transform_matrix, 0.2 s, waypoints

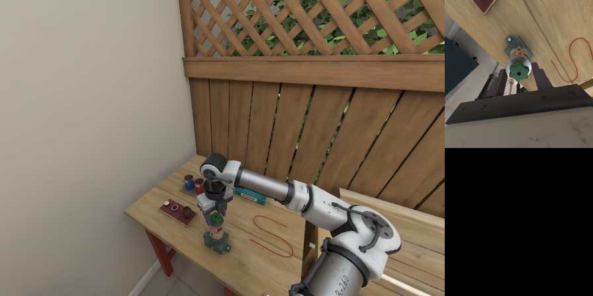R 595 54 167, 0 0 -100, 62 -78 0, 52. Base. Camera 260 7 650, 86 6 -50, 7 -100 0
matrix: 0.784 0.621 0.004 0.595 0.621 -0.784 0.002 0.054 0.004 0.001 -1.000 0.167; gripper: 0.052
base: 0.000 0.000 0.000

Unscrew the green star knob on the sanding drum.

matrix: 0.974 0.226 0.004 0.595 0.226 -0.974 0.000 0.054 0.004 0.001 -1.000 0.167
